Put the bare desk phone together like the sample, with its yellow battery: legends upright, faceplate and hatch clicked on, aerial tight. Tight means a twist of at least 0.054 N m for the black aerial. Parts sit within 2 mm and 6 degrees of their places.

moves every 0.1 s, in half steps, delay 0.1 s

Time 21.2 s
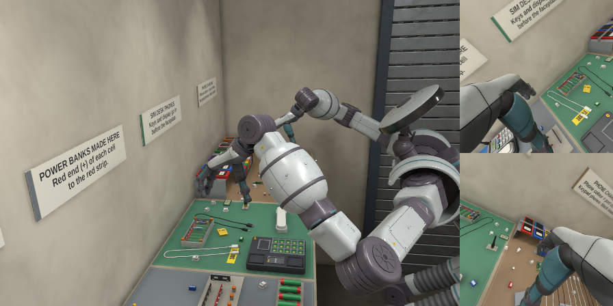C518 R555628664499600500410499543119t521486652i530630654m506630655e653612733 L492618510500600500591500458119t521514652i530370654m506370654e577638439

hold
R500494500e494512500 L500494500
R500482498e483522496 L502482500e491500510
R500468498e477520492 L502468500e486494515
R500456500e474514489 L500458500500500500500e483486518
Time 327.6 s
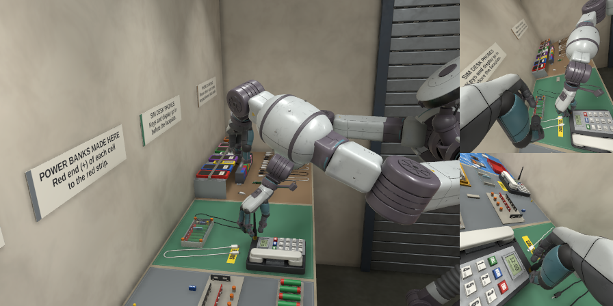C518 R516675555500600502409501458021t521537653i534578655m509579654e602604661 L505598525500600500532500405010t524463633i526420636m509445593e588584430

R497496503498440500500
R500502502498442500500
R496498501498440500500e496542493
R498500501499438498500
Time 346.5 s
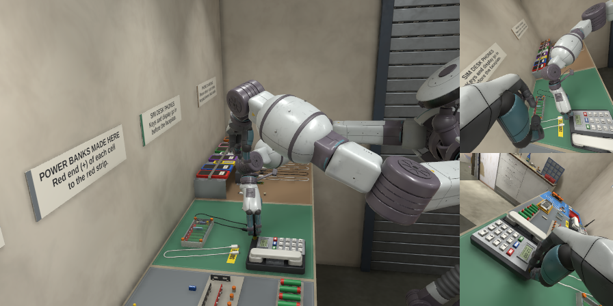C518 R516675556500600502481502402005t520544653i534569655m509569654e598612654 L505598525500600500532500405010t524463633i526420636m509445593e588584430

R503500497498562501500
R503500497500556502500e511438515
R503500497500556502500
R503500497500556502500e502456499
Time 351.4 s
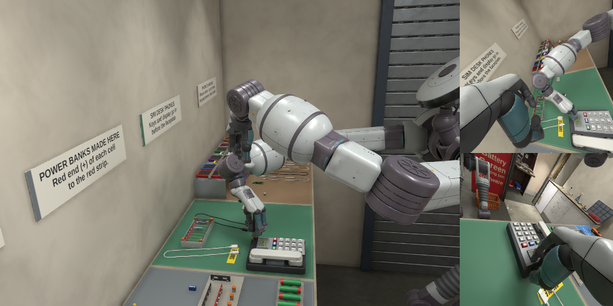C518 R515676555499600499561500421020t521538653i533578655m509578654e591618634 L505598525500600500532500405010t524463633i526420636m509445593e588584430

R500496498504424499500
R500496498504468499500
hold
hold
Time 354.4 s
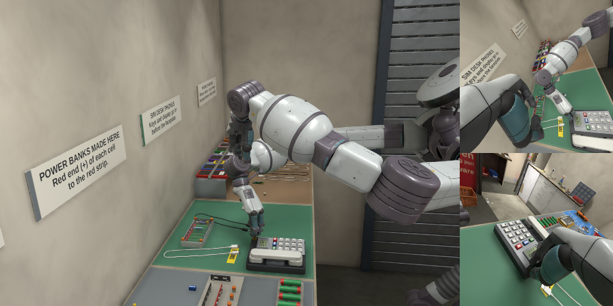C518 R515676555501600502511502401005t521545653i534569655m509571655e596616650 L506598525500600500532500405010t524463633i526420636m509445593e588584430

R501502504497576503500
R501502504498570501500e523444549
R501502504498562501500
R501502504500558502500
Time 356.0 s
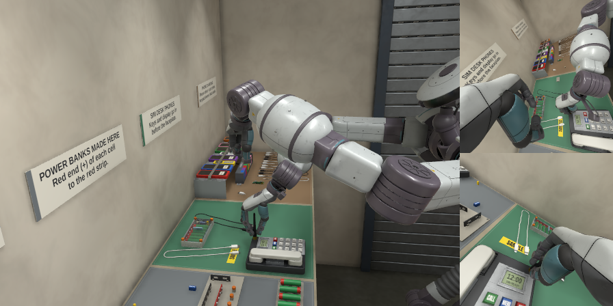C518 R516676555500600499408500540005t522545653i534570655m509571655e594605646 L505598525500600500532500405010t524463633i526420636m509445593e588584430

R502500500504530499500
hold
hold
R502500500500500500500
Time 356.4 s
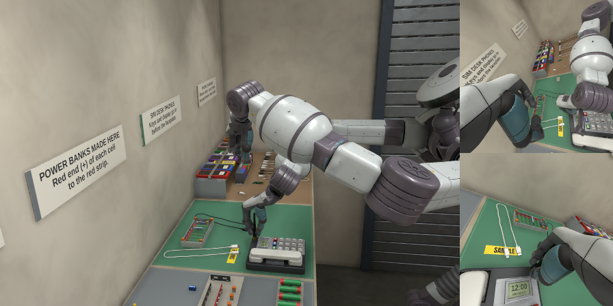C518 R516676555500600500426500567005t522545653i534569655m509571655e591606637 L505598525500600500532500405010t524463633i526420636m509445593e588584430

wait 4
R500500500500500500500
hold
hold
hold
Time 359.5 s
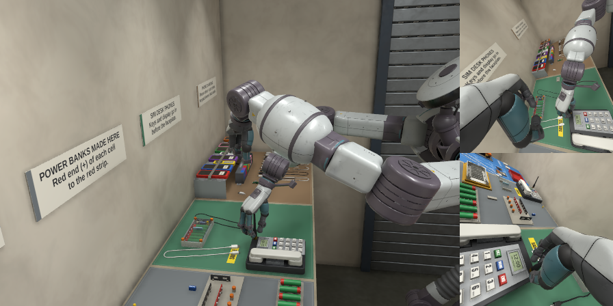C518 R517676555500600502418501442020t521538653i534578654m509578655e602600662 L505598525500600500532500405010t524463633i526420636m509445593e588584430

R498498500498442500500
R498502501499440498500
R498502501499440498500e488554481
R498500500499438498500
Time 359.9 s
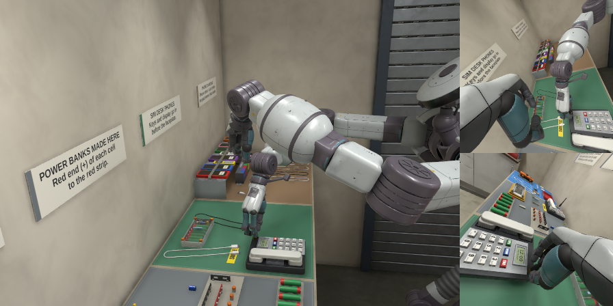C518 R516675555500600501451501413020t521538653i534578654m509578655e602605661 L506598525500600500532500405010t524463633i526420636m509445593e588584430

R499500498499432498500
R499500498500424498500e471538433
R499502498500416498500
R497500497500406498500e460510389
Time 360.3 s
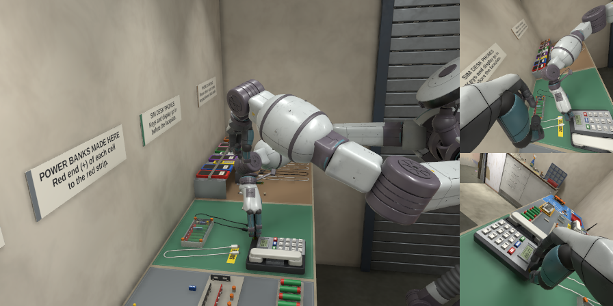C518 R516675556499600500509500400020t521538653i534578654m509578655e595617647 L506597525500600500532500405010t524463633i526420636m509445593e588584430

R499504496502398499500
R497498495502394499500e461488348
R499498496504394499500
R501496496504424499500
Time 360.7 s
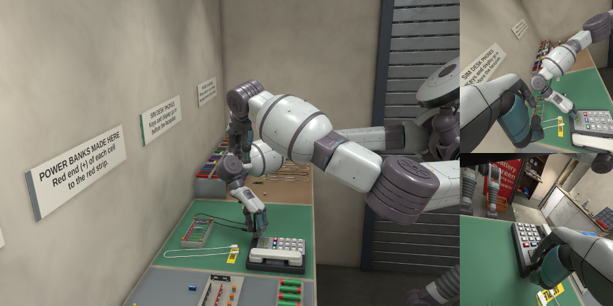C518 R515676555500600498576499435020t521538653i534578654m509578655e587616618 L505598525500600500532500405010t524463633i526420636m509445593e588584430

R503496497504468499500
hold
R499500504
Rm500499500
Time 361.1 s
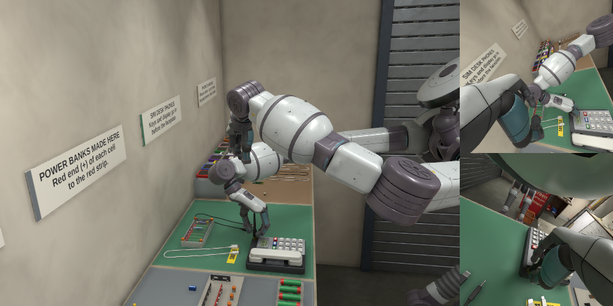C518 R516675555500600499589500455020t521538653i534578654m509578655e587615612 L506598525500600500532500405010t524463633i526420636m509445593e588584430

Rt500504500i500497500m500495500
Ri500496500
Rt500504500i500496500m500495500
Rt500504500i500496500m500494500
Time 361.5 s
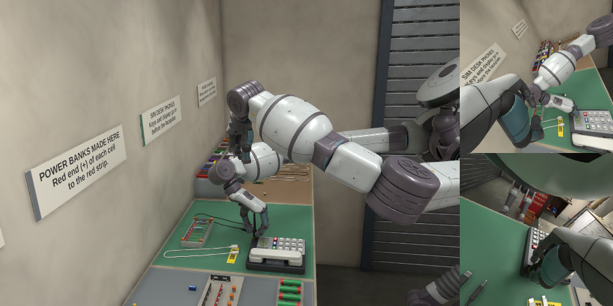C518 R515676555500600500589500454014t521541653i534576654m509575655e587615611 L505598525500600500532500405010t524463633i526420636m509445593e588584430

Rt500504500i500496500m500495500
Rt500499500i500495500m500494500
Rt501501500i500499500m500497500
Rt501507498i499498499m499497498
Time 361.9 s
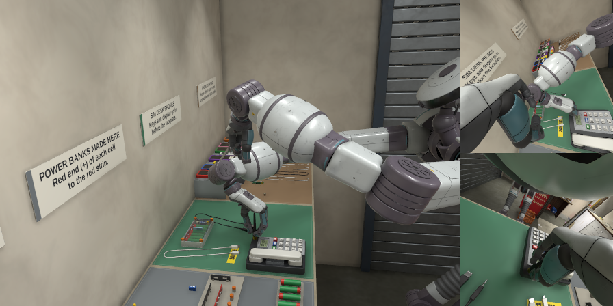C518 R515675555500600500589500454008t521543654i534572655m509569655e587615611 L505598525500600500532500405010t524463633i526420636m509445593e588584430

Rt502514496i499496498m499496497
Rt502517494i498493497m499495496
R500500500502532500500t502515495e504500542
R500500502502576500500i499492497m500496498
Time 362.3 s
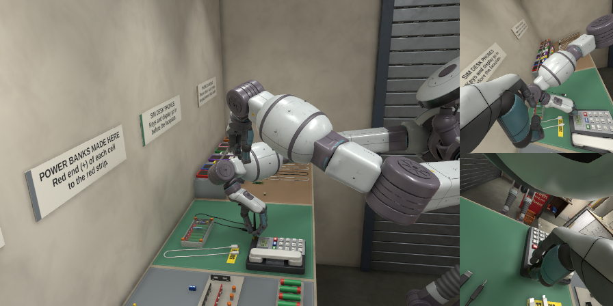C518 R515676555500600501584501446003t521545652i534572654m508566653e587615615 L505598525500600500532500405010t524463633i526420636m509445593e588584430

R501500504500602502500e528512645
R501500504498610501500m500497500e540506654
R501500502496604501500
R501500502495596503500e544488620
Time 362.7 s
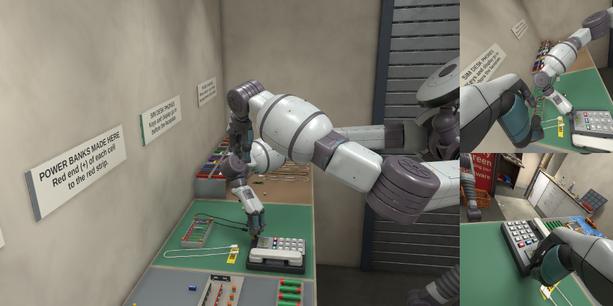C518 R515676556500600503531503405003t520546652i535572654m509566653e592616637 L506598525500600500532500405010t524463633i526420636m509445593e588584430

R502500500497588503500e538456596
R502500500497578503500
R502500500497568503500e521444547
R500500500498564501500
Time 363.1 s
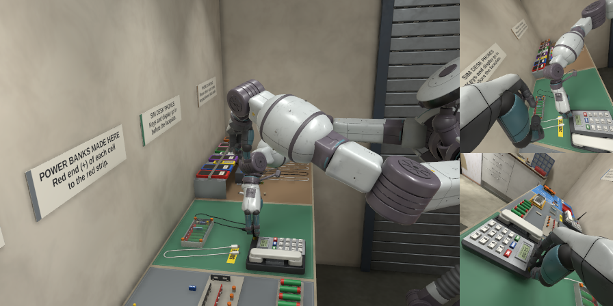C518 R516676556500600502469502405002t521546652i535572654m509565653e599609657 L506598525500600500532500405010t524463633i526420636m509445593e588584430

R500500500498560501500e511432515
R500500500498556501500
R500500500500554502500
R500500500502556500500e501476496
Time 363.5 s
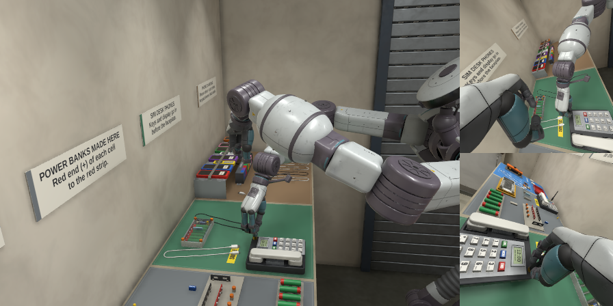C518 R516676556500600501431501427002t521546652i535572654m509565653e602595660 L506598525500600500532500405010t524463633i526420636m509445593e588584430

R500502500502560500500i497491497m500499499e498528501
R500502500500564502500e495562503
R500500500500568502500e491576494
R498500500502578500500e482574471
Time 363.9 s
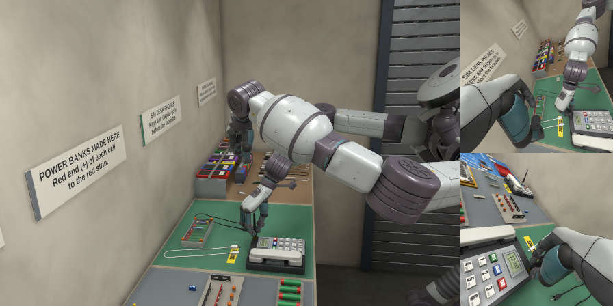C518 R516676556500600501406500465002t520546652i534572654m509565653e602597661 L506598525500600500532500405010t524463633i526420636m509445593e588584430

R498502500504592501500
R498500500503586503500
R500500500504566501500e475502444
R500500502502552500500
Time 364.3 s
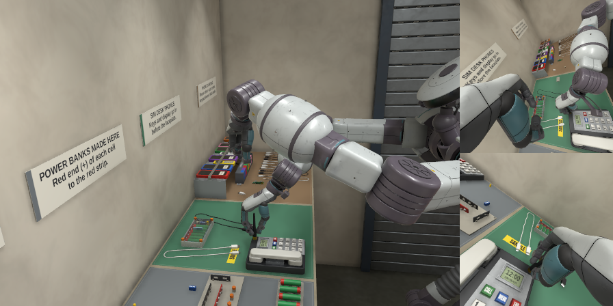C518 R516676555500600500405500530002t519546652i534572654m509566653e596608649 L506598525500600500532500405010t524463633i526420636m509445593e588584430

R500500502502548500500
R500500502502546499500e481500450
R500500502502546499500t506514496m500497499e482484448
R500500502502536499500
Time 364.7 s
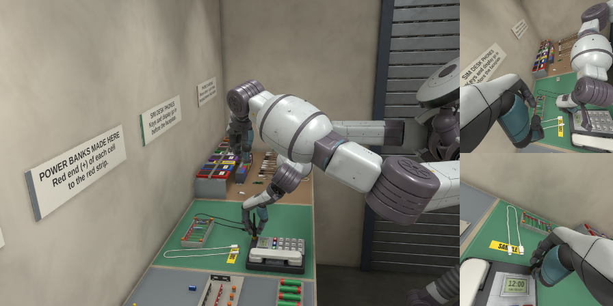C518 R516676555500600500418500557002t518546652i534571654m509566653e593609642 L506598525500600500532500405010t524463633i526420636m509445593e588584430

R500500502502518499500
Rt508514496
hold
hold
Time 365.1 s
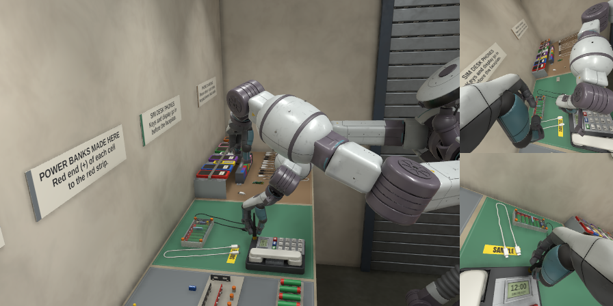C518 R516676555500600501425500567002t517546652i534570654m509567654e591608637 L505598525500600500532500405010t524463633i526420636m509445593e588584430

Rt505507498i499496499m500498499
Rt499500500i500499500m500499500
Rt500499500i500501500m500501500
hold
Rt501500500i499501500m500502500
Rt501499500i500501500m500502500
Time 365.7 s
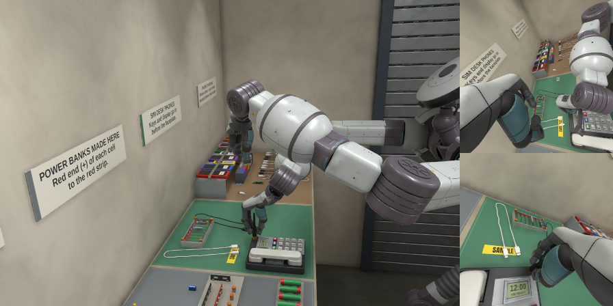C518 R516676556500600501425499567006t517544652i534573654m509567654e591608637 L505598525500600500532500405010t524463633i526420636m509445593e588584430

Rt501495499i500505499m500507500
Rt503491500i500509499m500513500
Rt503492501i499509500m500510501
Rt503496501i499504501
Ri500499501
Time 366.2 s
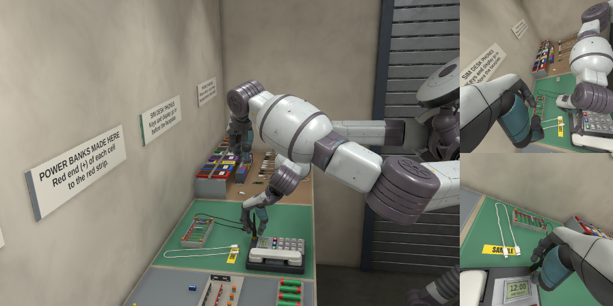C518 R516676556500600501426500567024t520536653i534581654m509579654e591608637 L505598525500600500532500405010t524463633i526420636m509445593e588584430

hold
hold
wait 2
R500500502
hold
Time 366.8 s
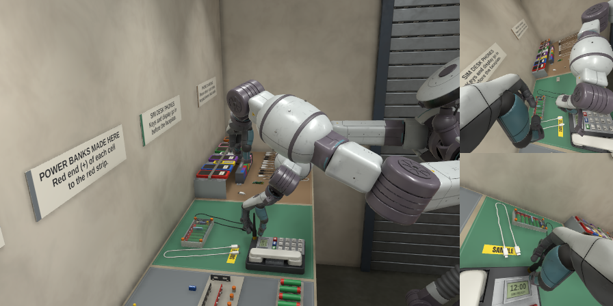C518 R516676556500600501425500567023t521536653i534579655m509580655e591608637 L505598525500600500532500405010t524463633i526420636m509445593e588584430

hold
hold
R500488500t501498500i500502500m500502500
R500472500
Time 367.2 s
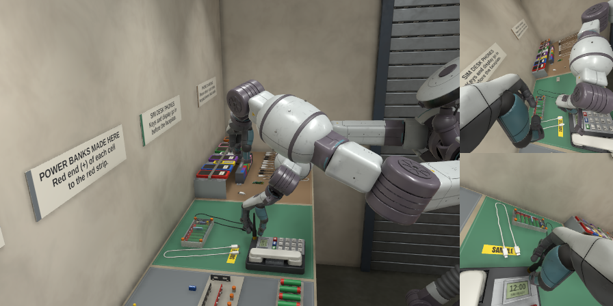C518 R516676556501600501425500567023t521536653i534579655m509580655e591608637 L505598525500600500532500405010t524463633i526420636m509445593e588584430

R500452500e500470500
R500434500e501458502
R500404500e502446500
R508386502500498500500e506440508
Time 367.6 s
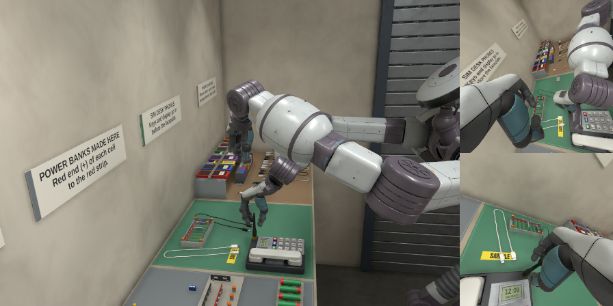C518 R516663556500600501426499567027t521534653i534581655m509582655e591602638 L505598525500600500532500405010t524463633i526420636m509445593e588584430

R541396510500488500500e518444537
R580424520500474498500e529458567
R606448528500468498500e539472590
R617464533499466498500e544478589
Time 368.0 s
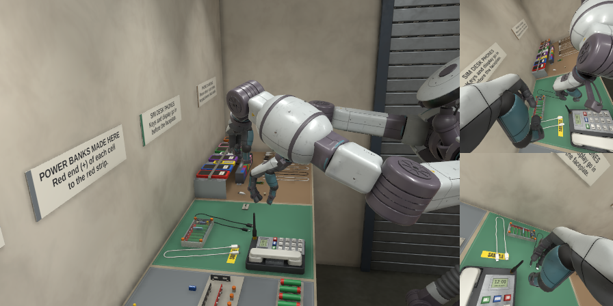C518 R528643558500600501418499557027t522534653i534581655m509582655e595590646 L505598525500600500532500405010t524463633i526420636m509445593e588584430

R610474529499476498500e541482576
R595478524500488498500
R572484516
R549492512e518476521 Le500498500
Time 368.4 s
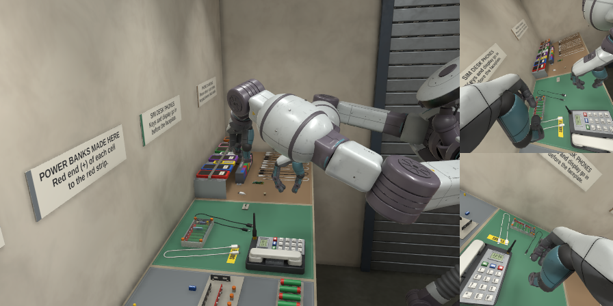C518 R551637564498600501410498544027t522534653i534581655m509582655e604586662 L506597525500600500532500405010t524463633i526420636m509445593e588584430

R523496506e512472511
hold
R502502500
hold
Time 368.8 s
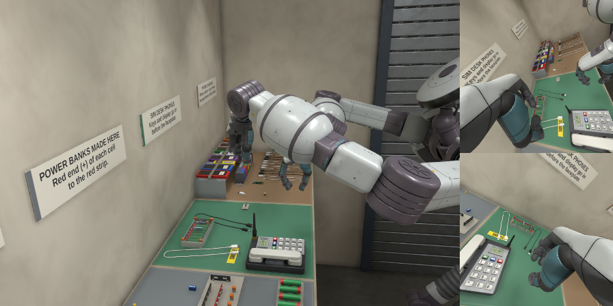C518 R555636565500600501410499544027t522534653i534581655m509582655e606582664 L506598525500600500532500405010t524463633i526420636m509445593e588584430

hold
hold
hold
hold
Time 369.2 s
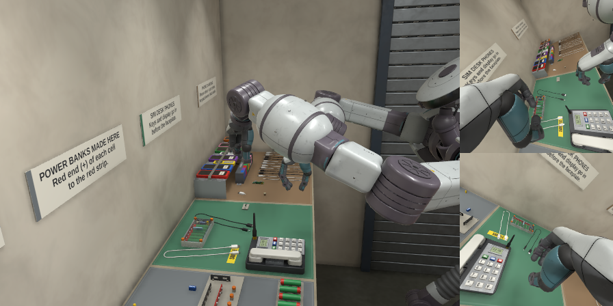C518 R555636565500600501410499544027t522534653i534581655m509582655e606582664 L505598525500600500532500405010t524463633i526420636m509445593e588584430

hold
hold
hold
